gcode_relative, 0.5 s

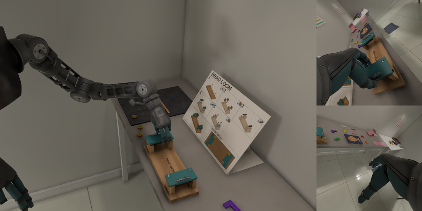R 433 -155 298, 0 0 -100, 100 0 0, 96, tips 15 -12 123, 24 105 124, 6 106 125, -10 40 66. L 515 449 91, 10 11 -99, -87 49 -3, 50, tips 15 -12 124, 24 -76 125, 6 -79 125, -10 -43 56. Base. Camera 971 -333 866, -43 71 -56, 85 52 0

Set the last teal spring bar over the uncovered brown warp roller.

T2 G91 G1 X-0.1 Y0.1 Z-7.7 A0.0 B0.0 C0.0 S35.5
